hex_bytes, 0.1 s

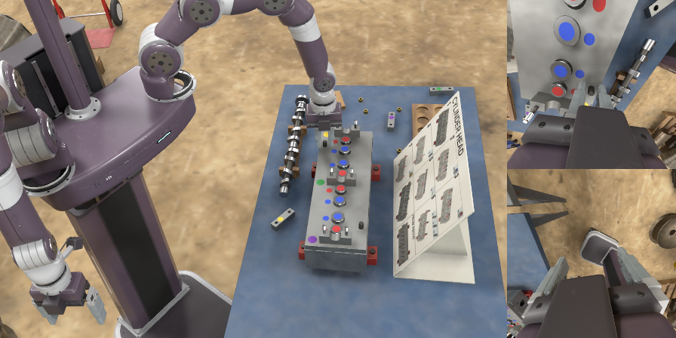R -482 965 608, 0 100 -1, -100 0 7, 94. L 77 1060 1181, 0 100 0, -100 0 6, 24. Base. Camera 1196, -8 69 72, 99 12 0

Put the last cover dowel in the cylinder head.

8008008008008008000008008007F4800800800BFF800800800
